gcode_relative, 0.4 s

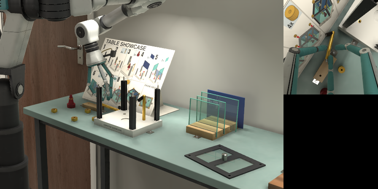R 429 -216 61, -2 -31 -95, -93 35 -9, 27, tips 0 -20 199, 17 10 199, -17 10 199. Base. Camera -1341 -937 637, 91 29 -28, 31 -95 1

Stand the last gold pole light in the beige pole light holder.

G91 G1 X1.2 Y-10.0 Z-2.9 A0.3 B-16.0 C-41.1 S27.2
